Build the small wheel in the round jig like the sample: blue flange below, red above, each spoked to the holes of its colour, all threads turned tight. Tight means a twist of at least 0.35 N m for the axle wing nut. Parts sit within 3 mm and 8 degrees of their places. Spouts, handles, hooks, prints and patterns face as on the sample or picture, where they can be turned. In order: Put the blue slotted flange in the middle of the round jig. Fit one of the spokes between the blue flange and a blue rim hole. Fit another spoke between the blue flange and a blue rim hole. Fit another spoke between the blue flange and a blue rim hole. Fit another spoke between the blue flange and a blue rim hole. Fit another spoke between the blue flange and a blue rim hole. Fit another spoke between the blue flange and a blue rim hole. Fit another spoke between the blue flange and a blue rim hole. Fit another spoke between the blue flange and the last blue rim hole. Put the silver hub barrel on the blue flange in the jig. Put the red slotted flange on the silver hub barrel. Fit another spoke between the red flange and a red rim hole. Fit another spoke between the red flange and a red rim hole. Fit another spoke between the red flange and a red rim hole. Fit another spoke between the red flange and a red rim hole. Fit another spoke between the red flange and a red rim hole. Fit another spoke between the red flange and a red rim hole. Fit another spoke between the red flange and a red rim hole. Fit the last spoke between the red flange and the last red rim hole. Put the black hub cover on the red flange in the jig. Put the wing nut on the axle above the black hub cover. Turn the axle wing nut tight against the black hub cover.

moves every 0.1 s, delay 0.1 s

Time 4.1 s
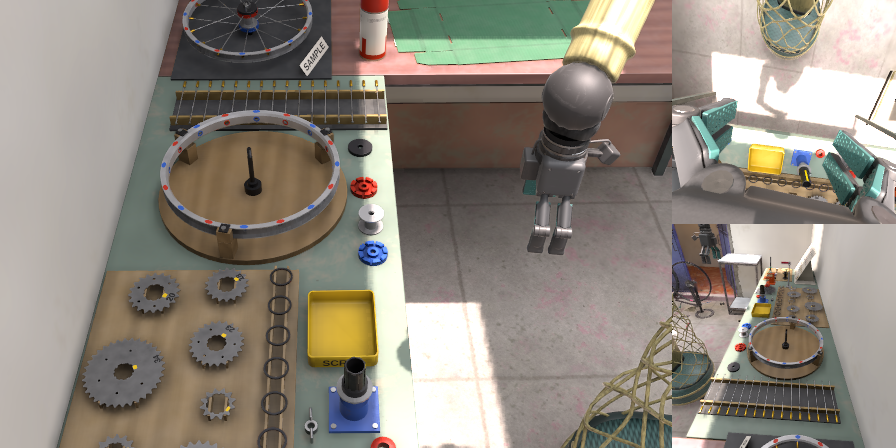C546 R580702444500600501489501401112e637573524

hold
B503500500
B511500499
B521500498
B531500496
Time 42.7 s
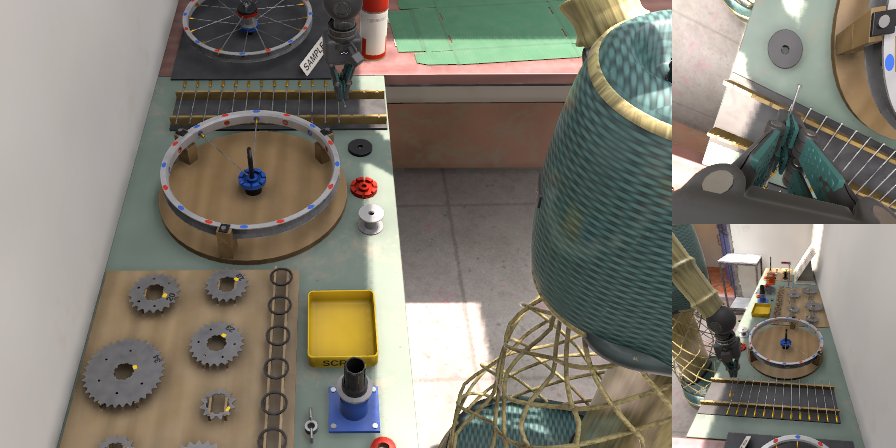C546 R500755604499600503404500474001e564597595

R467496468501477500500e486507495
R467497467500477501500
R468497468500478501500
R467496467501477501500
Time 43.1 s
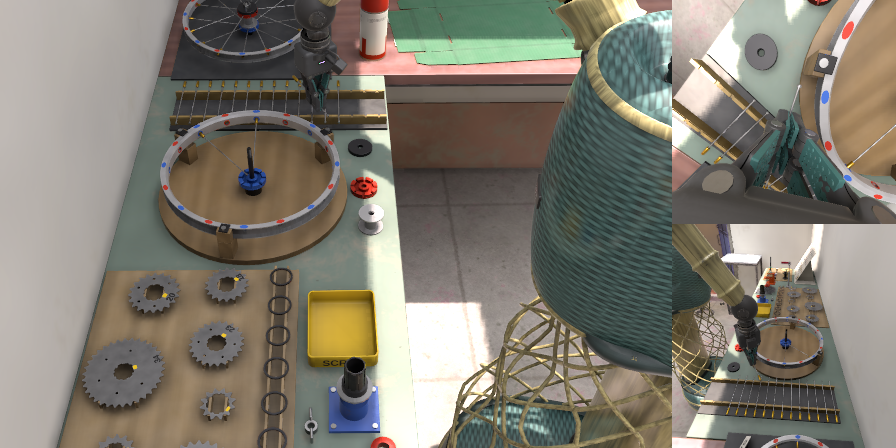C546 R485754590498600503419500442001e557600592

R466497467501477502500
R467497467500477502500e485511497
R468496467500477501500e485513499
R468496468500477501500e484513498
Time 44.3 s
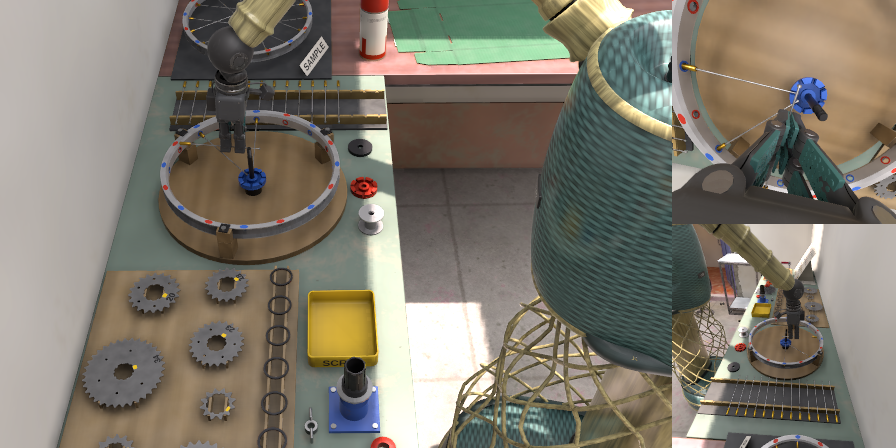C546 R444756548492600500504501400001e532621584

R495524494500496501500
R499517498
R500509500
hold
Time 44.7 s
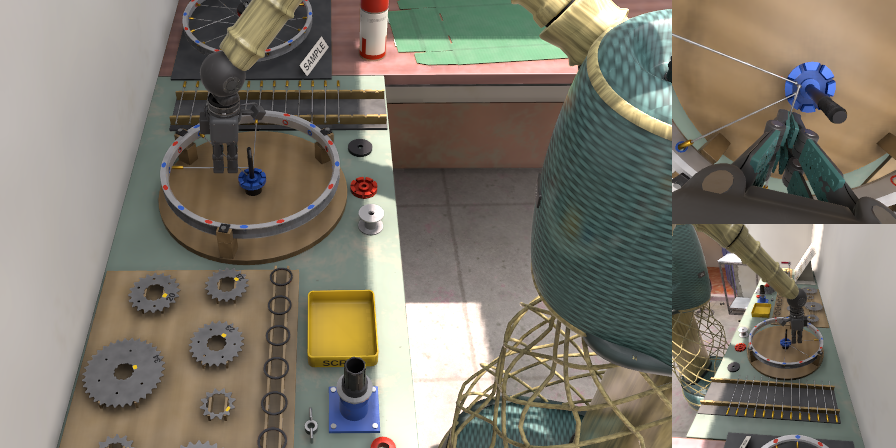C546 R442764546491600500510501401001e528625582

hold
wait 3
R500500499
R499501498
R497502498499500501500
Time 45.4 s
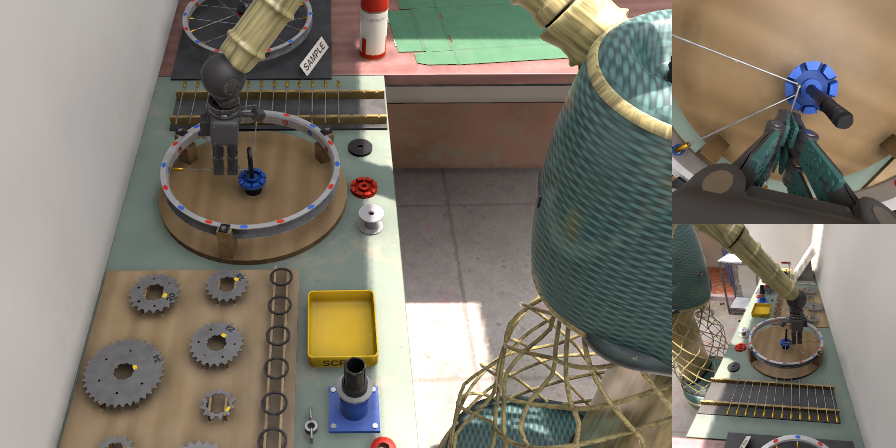C546 R442765546491600500510501401001e528625582

R496501497499501501500
R496500497500502501500
R495499497500502501500
R495499496500502501500
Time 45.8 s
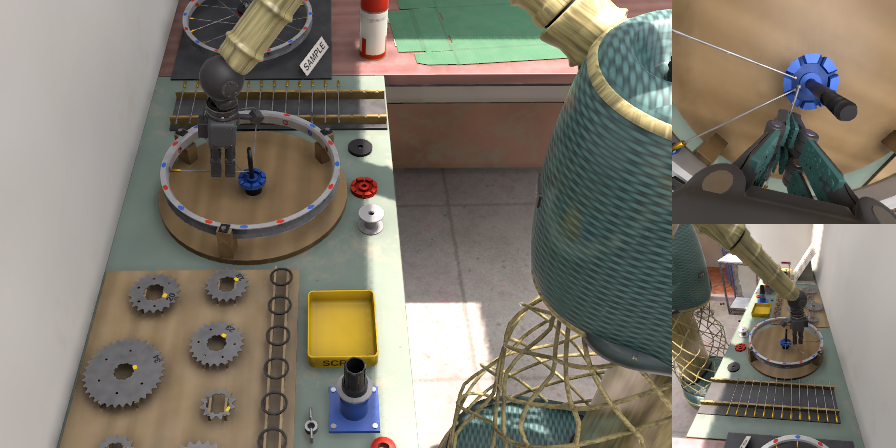C546 R440766545490599499508500400001e527626581

R496500496500503501500
R496501497500504501500
R497502497500503502500
R498503498500502503500e500500498
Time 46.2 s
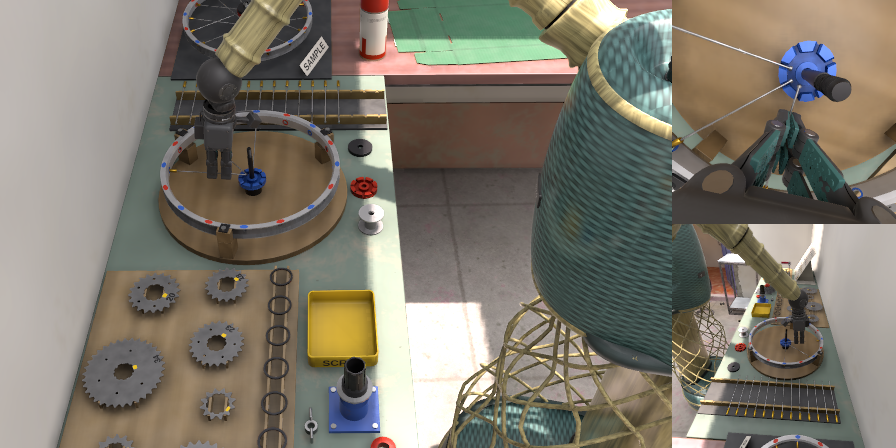C546 R438766543489599500504500400001e526626579

R500504499500501504500
R501503500500500503500
hold
hold
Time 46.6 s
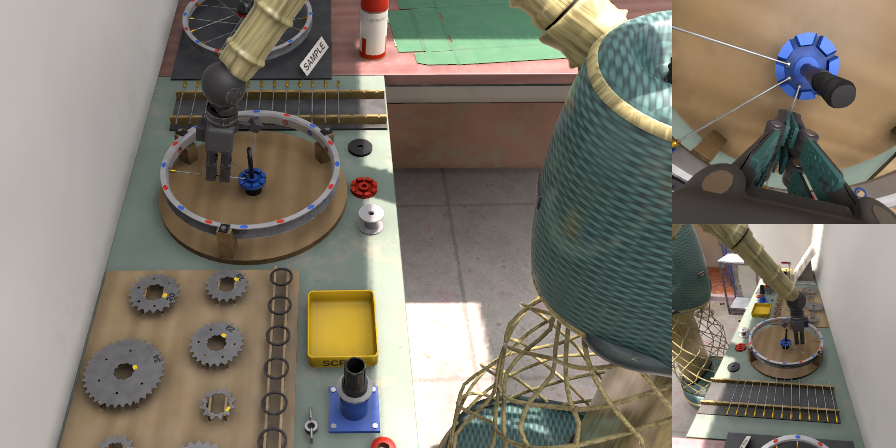C546 R438767543484599500503500400001e526625577

R500500499500500500511
hold
hold
hold
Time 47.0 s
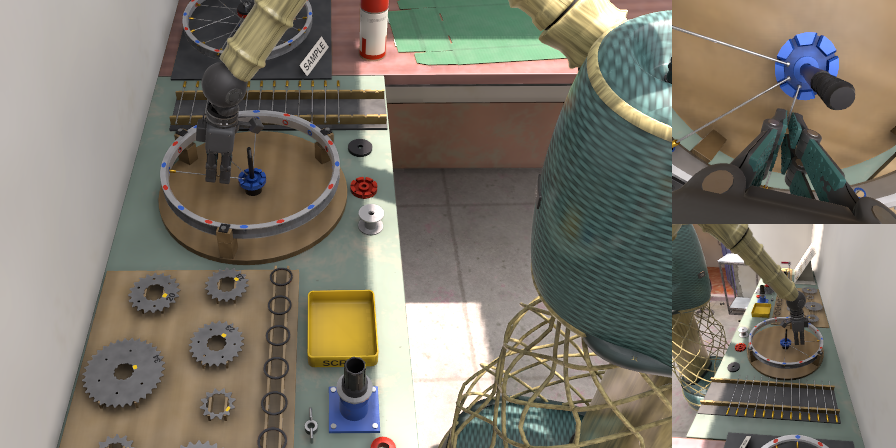C546 R438767543484599500503500400017e526625577

hold
hold
R501496500
R501490501
R504481504500503499500
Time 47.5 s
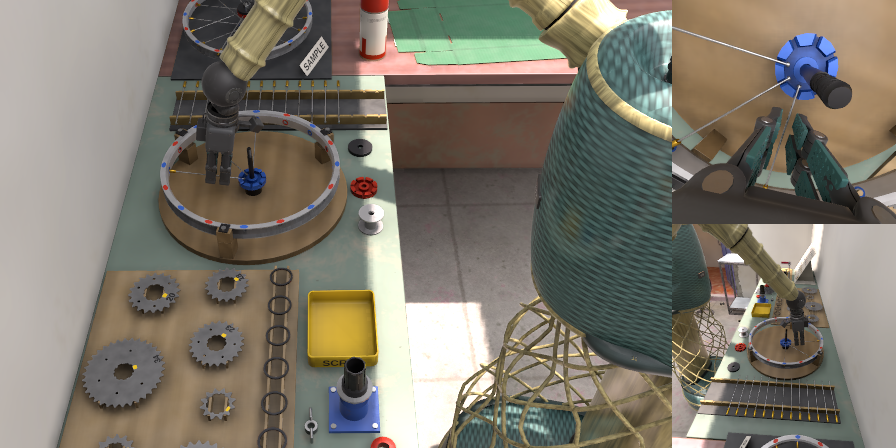C546 R438766543484599500503500400017e526625577

R508475508500506499500
R514473515500510499500
R522477522500514498500e521476508
R527485529500519498500e521478508
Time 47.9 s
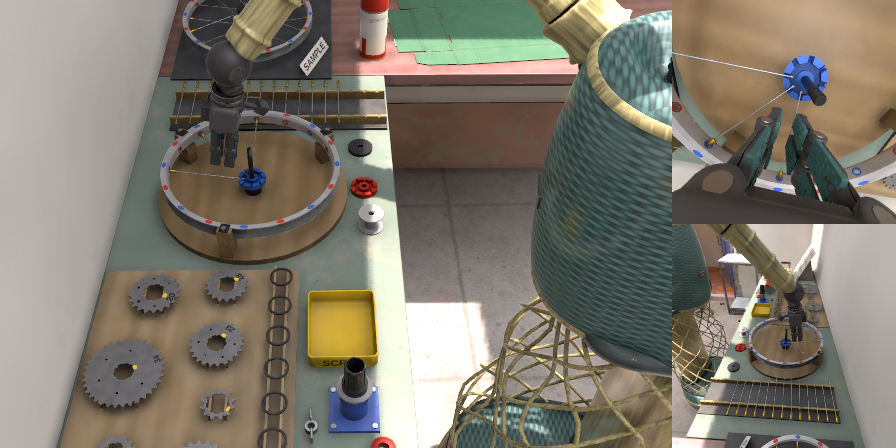C546 R444755550485599502488500401017e534614580

R530493533500521498500
R531497534499522497500
R531498533499522497500
R532499534499522498500e517486507
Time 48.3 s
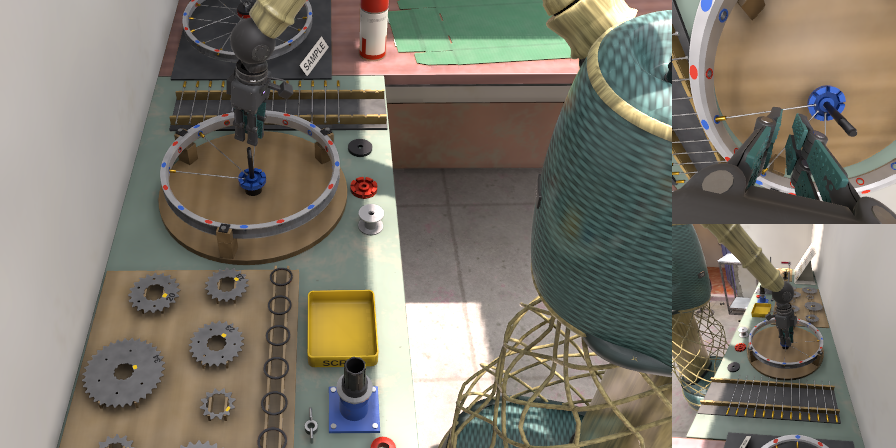C546 R457753565489599505456500410017e543606583

R532499533499522498500e517488508
R532499534499523497500e517489508
R531499533499522497500e517490508
R531499533499522498500e518490509
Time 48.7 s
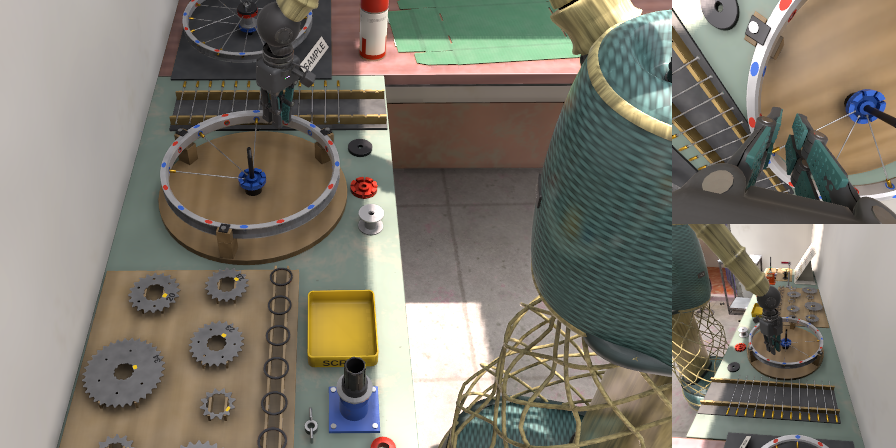C546 R471752580494600505428499430017e551601587

R531498534499522498500e518491510
R532498533499522498500e518492510
R531499533498522499500
R531500533498522499500
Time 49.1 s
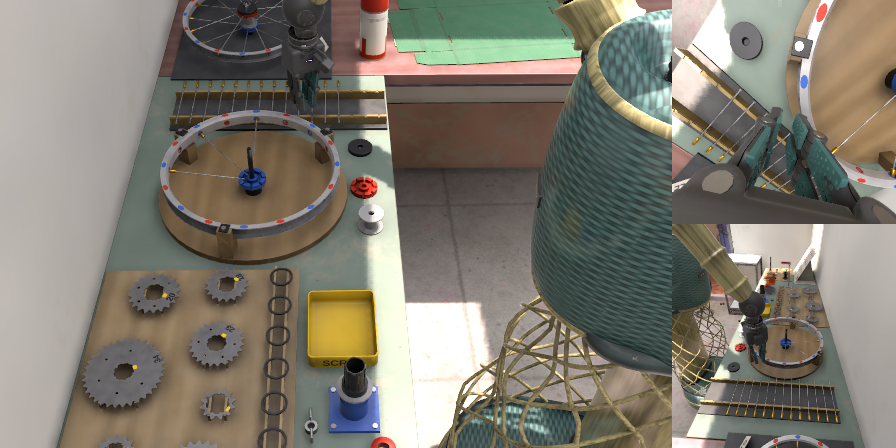C546 R485752595497600504409499458017e560598592

R531501533499522498500
R529507530499520498500
R525514526499518499500
R519524521499514500500e499512513
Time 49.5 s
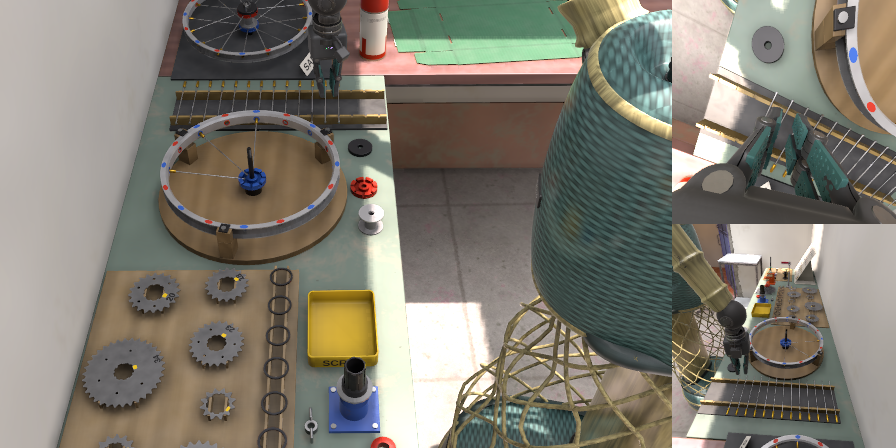C546 R497755609499600502401499488017e565598597

R514531515499510500500e493518513
R508530508500506500500e487518508
R503525503e485515504
R501516500e489511501
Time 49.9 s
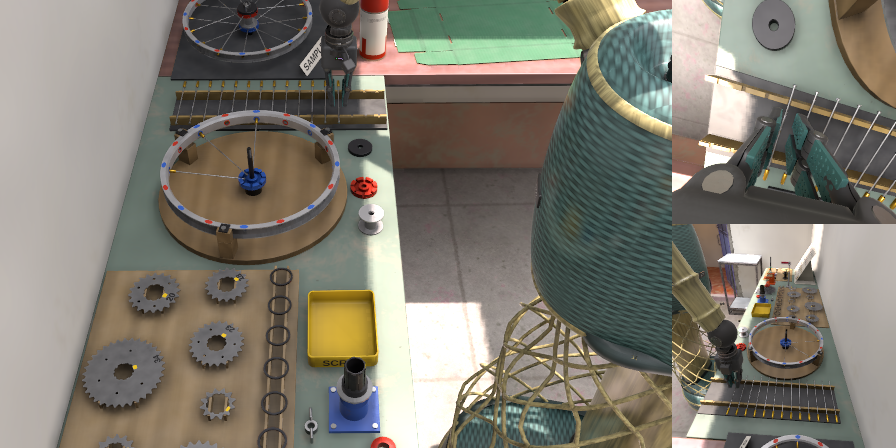C546 R501768614499600501400499498017e560605601

R501508499500500500500e494506500
R501503499
hold
hold
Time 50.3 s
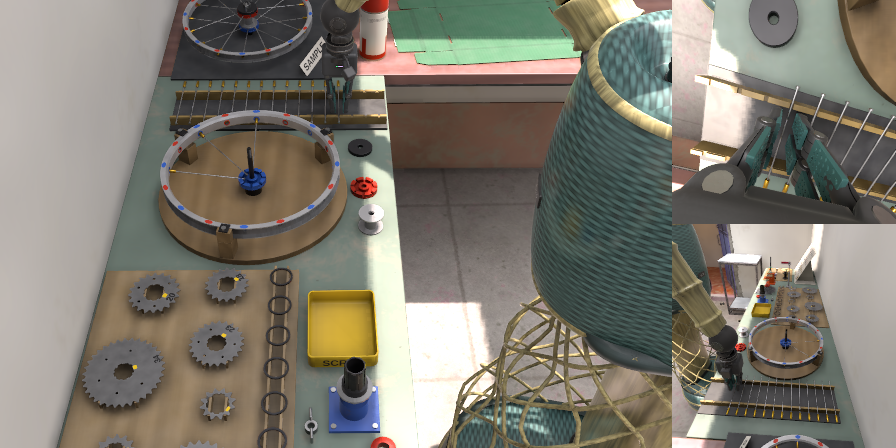C546 R502770613499600501400500498017e559607601

hold
hold
hold
hold
R500503500
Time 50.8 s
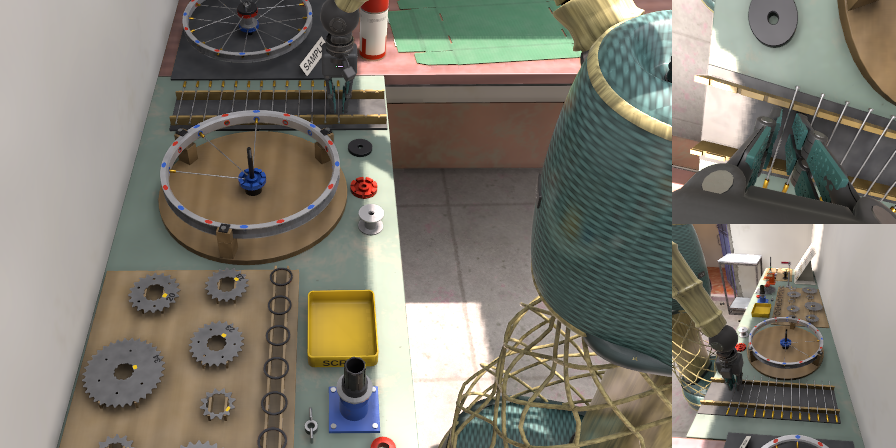C546 R502770613499600501400499498017e559607601

R499506501
R499507501
R500506500
hold
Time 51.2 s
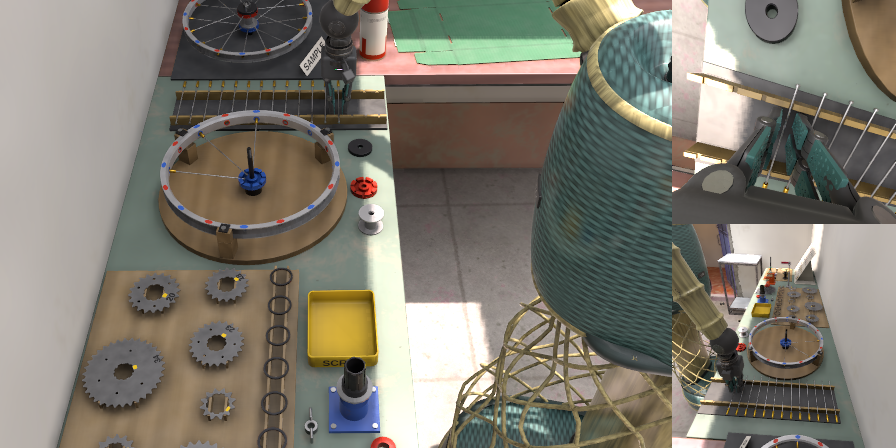C546 R501773614500600501400500498017e557609602

hold
R500499499500500500483
hold
hold
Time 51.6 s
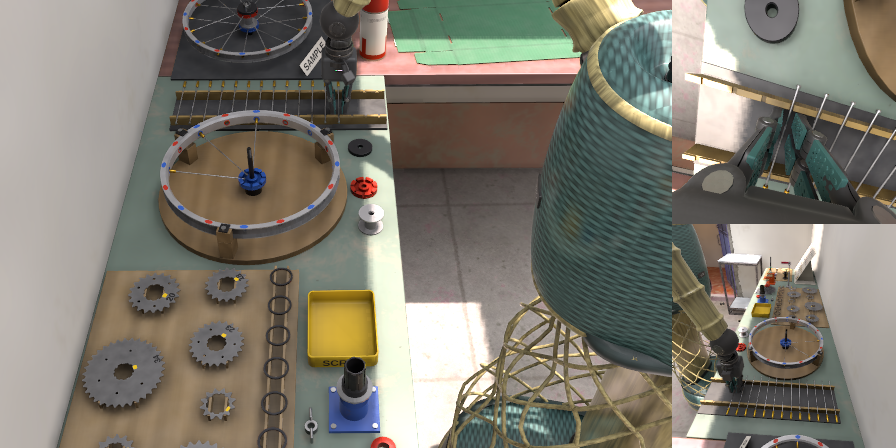C546 R501773614500600501400500498007e557609602

hold
hold
hold
R500496499
R500490499500499500500
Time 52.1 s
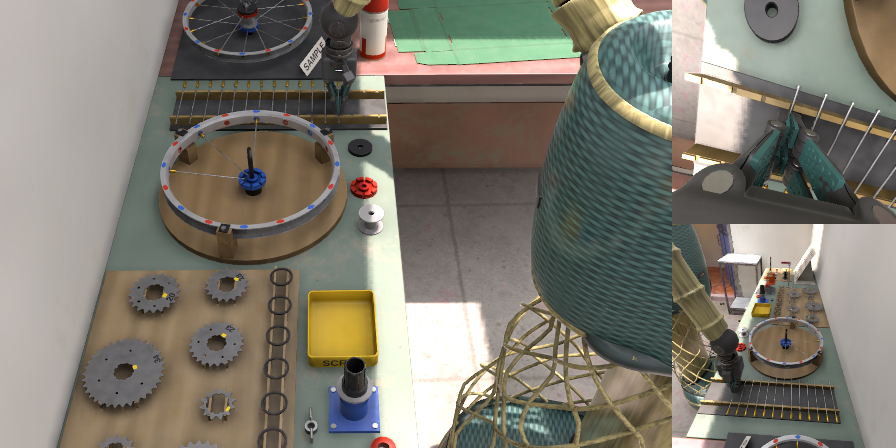C546 R501773614500600501400500498001e557609601

R498479496500497500500
R496471492501494500500
R491466485501488500500e515481493
R485467477501483500500e514484494
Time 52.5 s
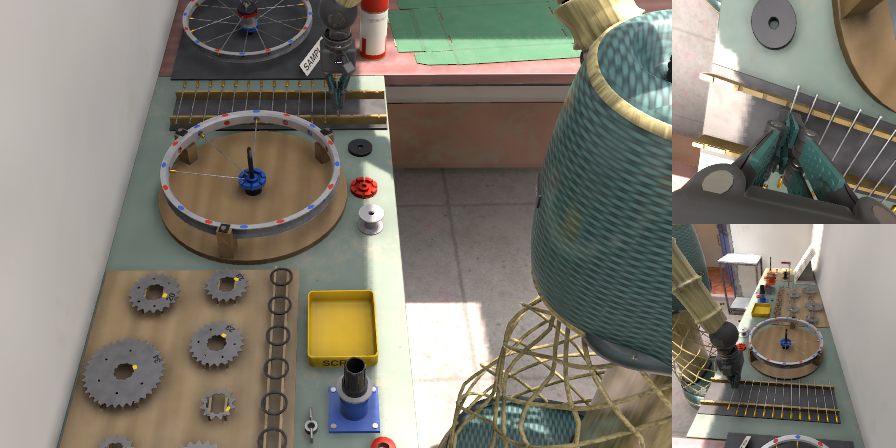C546 R500763612499600502400499491001e563601599

R480473469501476500500
R476481464501471500500
R474486462500470500500
R475488462500470500500
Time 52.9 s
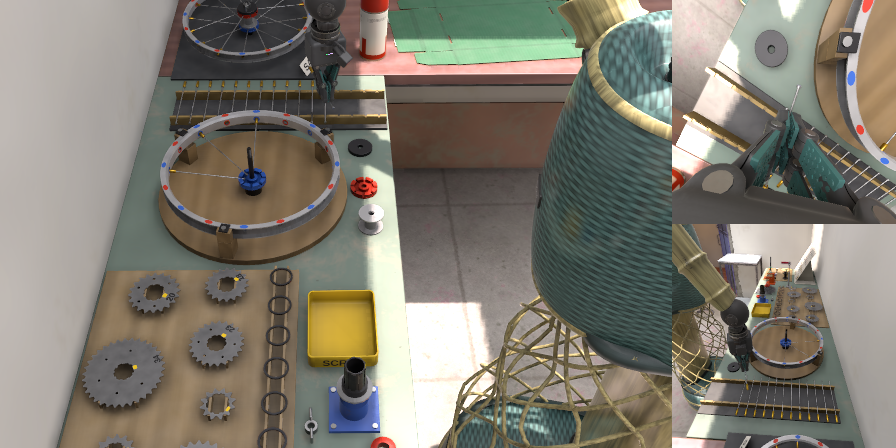C546 R491752598499600503411500454001e563598595

R475489462500469501500e493504499
R475490462500469501500e493506501
R474490461500469502500e492507501
R474489461500470502500e491508500
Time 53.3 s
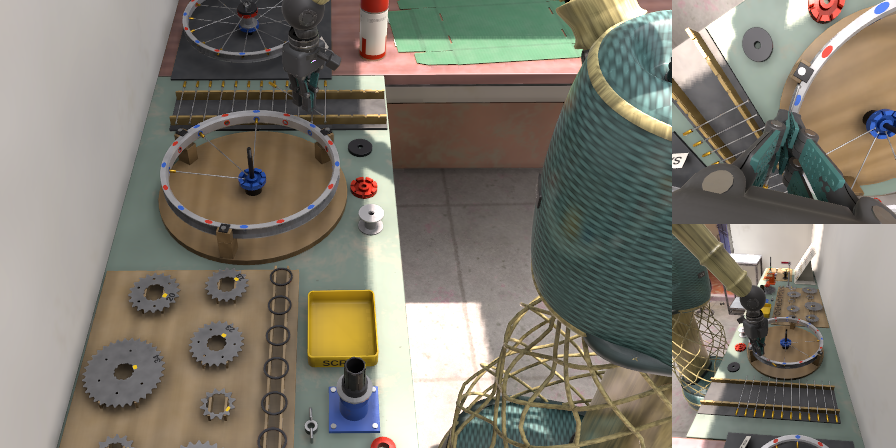C546 R480748581497600503442501419001e559600594

R474488461500469502500e490509501
R475489461500469501500e488511501
R475489462500469501500e487512500
R474490461500469502500e486513500
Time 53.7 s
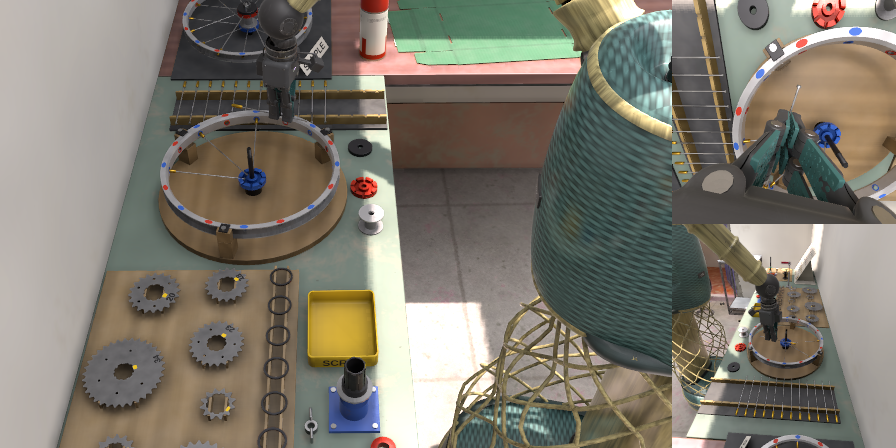C546 R468743563495600501485501401001e554604594

R474490461500469502500
R475490461499470502500
R475495462499470501500
R476501464499471501500e479521496
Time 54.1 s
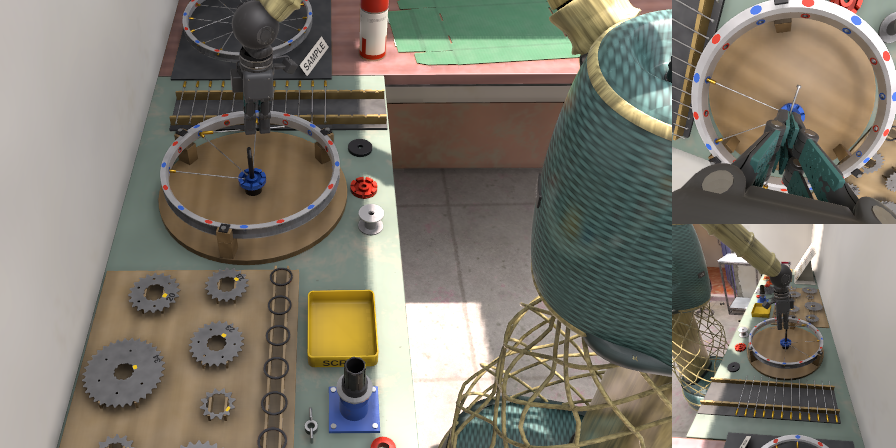C546 R457739546493600498532500405001e546610592

R479514469499475502500e477525496
R483526475499480502500e475526494
R489538483499486501500e476527494
R494544491500492501500e478526494
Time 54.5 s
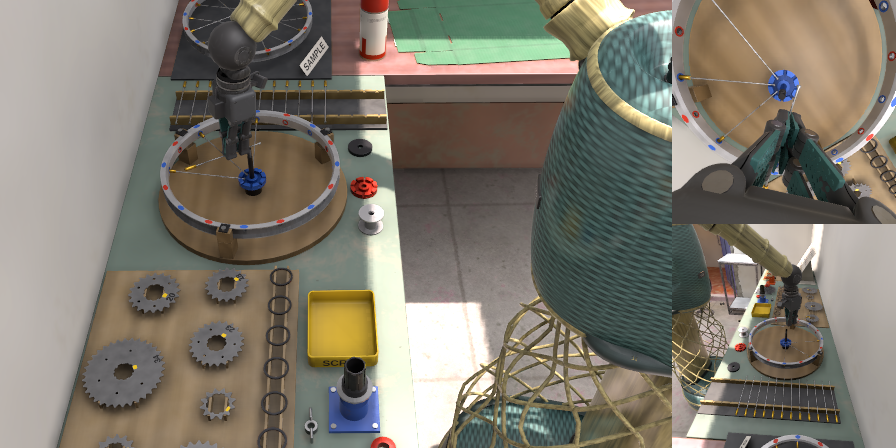C546 R449747533494600495563500422001e535622589

R499542496e483522495
R500533500
R501521500
R501510500
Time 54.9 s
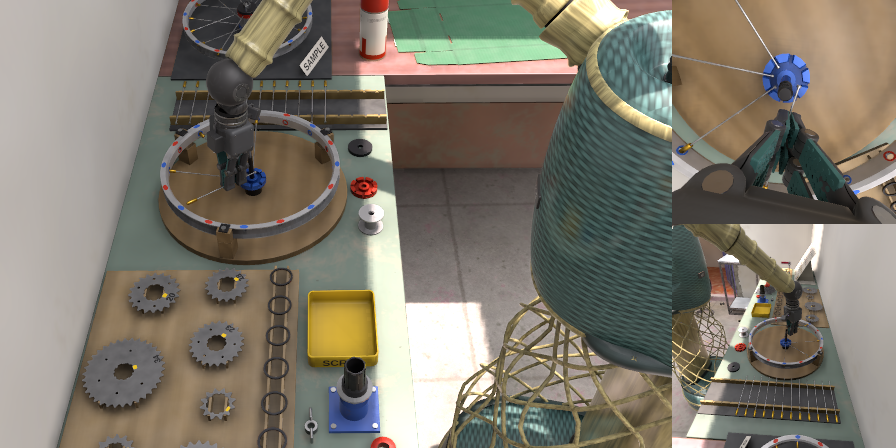C546 R448763532493600495566500425001e529629587

R501504499
hold
hold
hold
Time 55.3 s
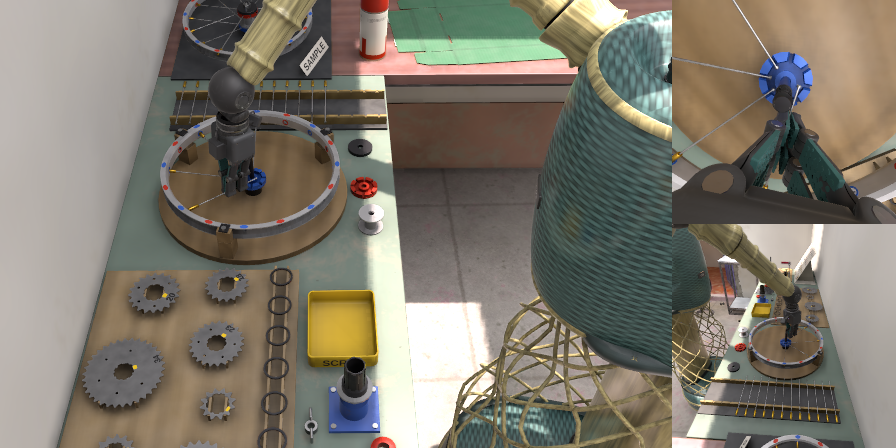C546 R448765532493600495566501425001e529630586

hold
R499500500
R497500499500499500500
R496500498499498500500
R496500498499498500500
R496500499499498501500
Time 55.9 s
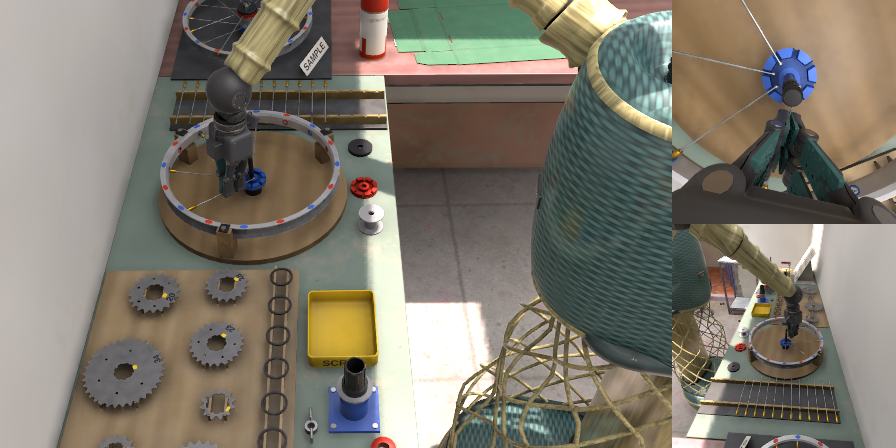C546 R447765531493600494568500426001e528631587

R495500499500497501500
R495500499500497501500
R495500498499497501500
R496501499499498501500
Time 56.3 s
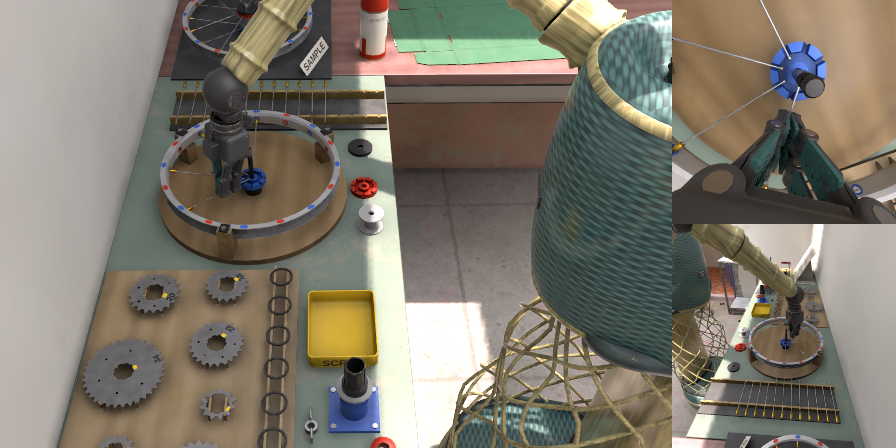C546 R444765531492599493571500430001e528633587

R497502500499498502500
R499503500498499502500
R500504499497500502500
R500503500498500502500
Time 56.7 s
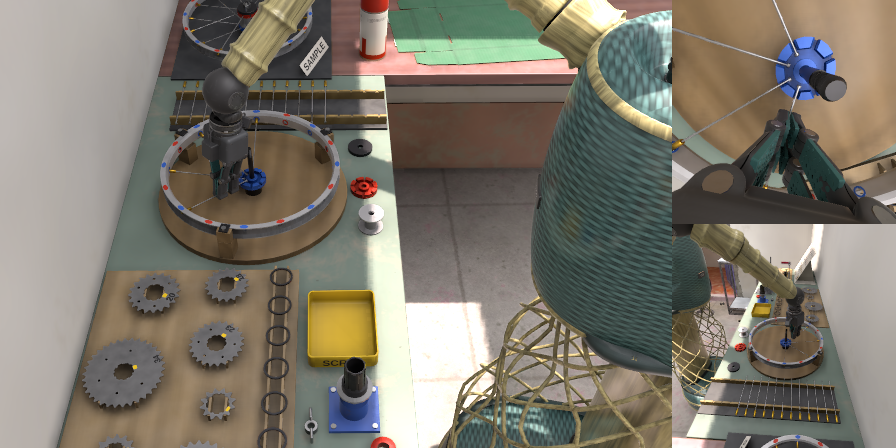C546 R443767531490599490572500431001e528634589

hold
hold
R500500499
hold
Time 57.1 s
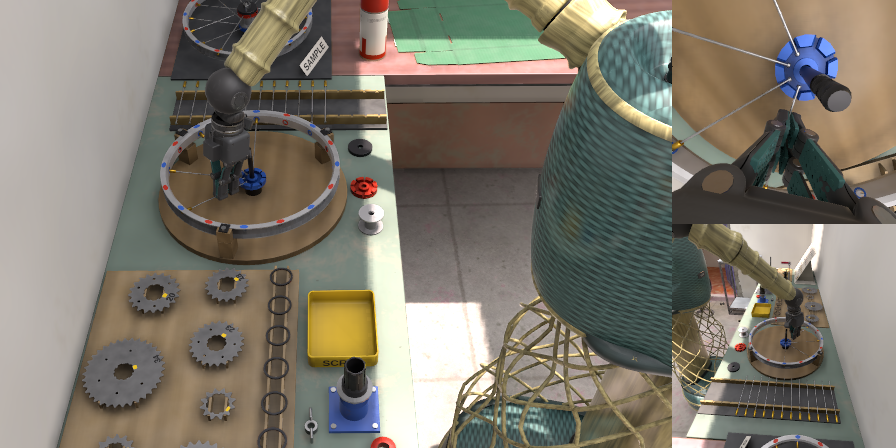C546 R443767531489599489572500431001e528634590

hold
R500500499500500500511
hold
hold
R500500500
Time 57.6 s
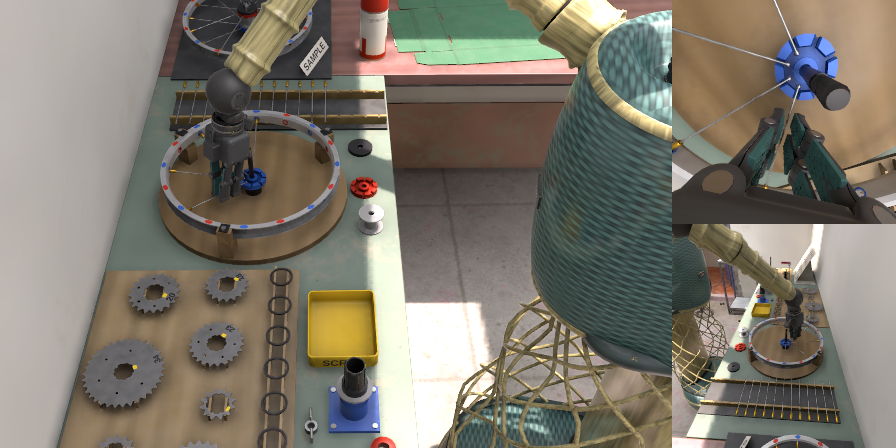C546 R443767531489599489572500431017e528634590

hold
hold
hold
R500495500
R500489500
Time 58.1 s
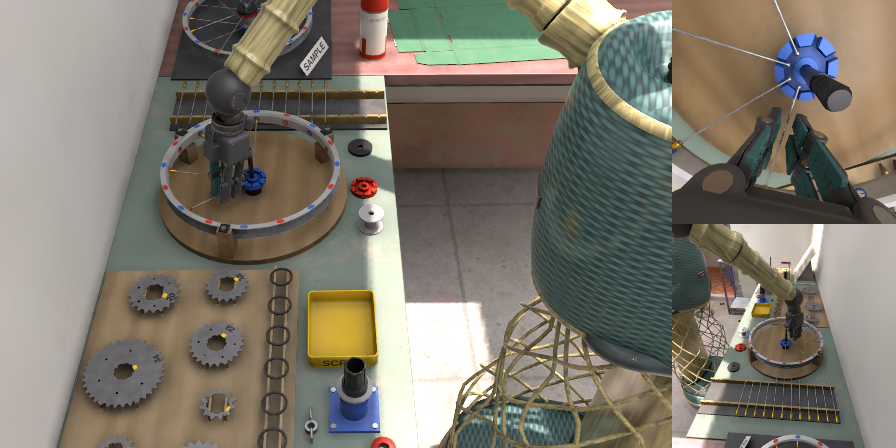C546 R443767531489599489572500431017e529634590

R501478500e508491506
R502468500e512486507
R504460504500504499500e517478506
R506456510500509499500e521473506
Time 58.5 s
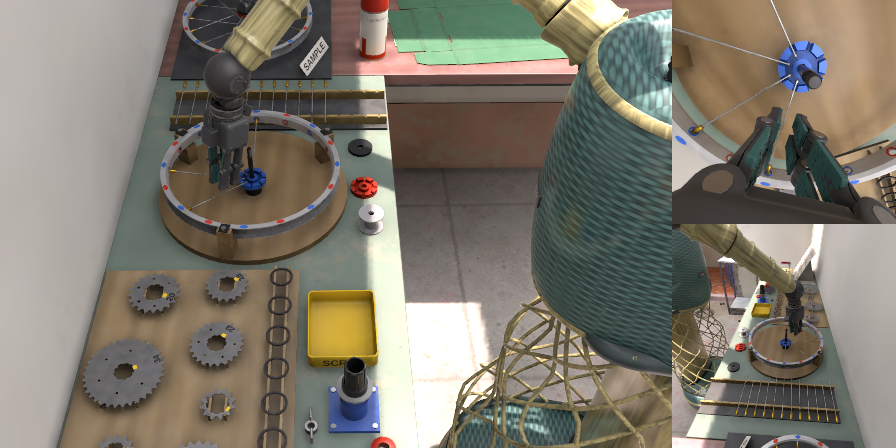C546 R444754532489599489570500429017e534627592

R511462518501515499500e524471506
R517473526501521498500
R521487532501527498500
R522497537501531498500
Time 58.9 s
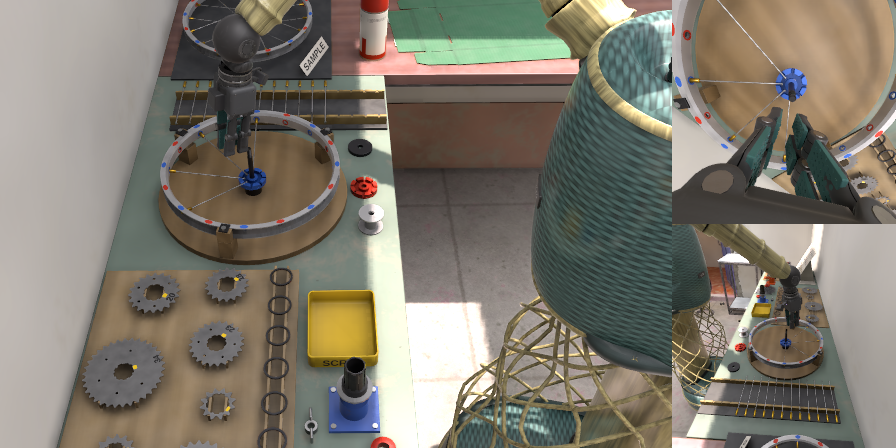C546 R451741543487599494545500411017e544615594

R524504539501533497500e518481501
R525506539500533497500
R525508540500533497500
R524508540500533497500
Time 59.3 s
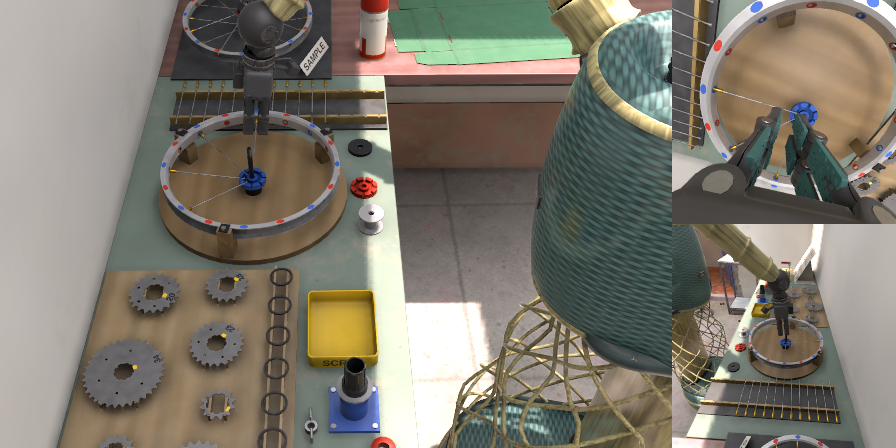C546 R461744561489599500496499400017e552607595

R524507538500533497500e511487497
R525507538500533497500e510489499
R524508539500532498500e509491499
R524508539500532498500e508492499
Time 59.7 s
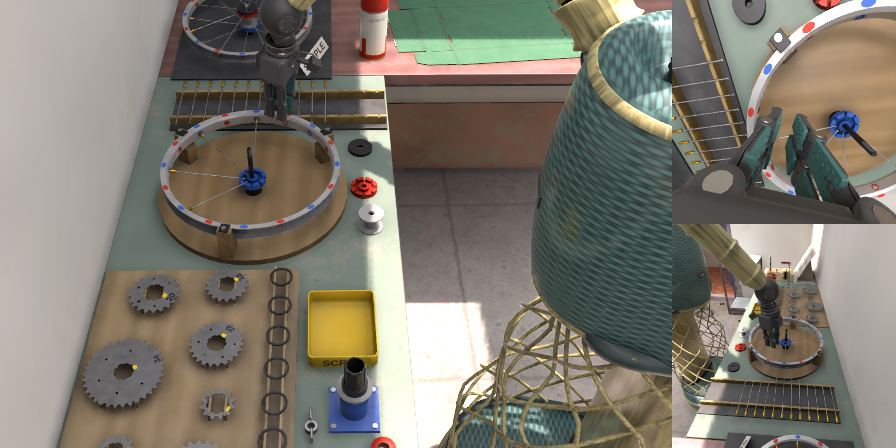C546 R472747578493600503448499414017e557602595

R525508539499533497500e509494501
R524507538499533498500e509495503
R524508539499532498500
R524508539499532498500
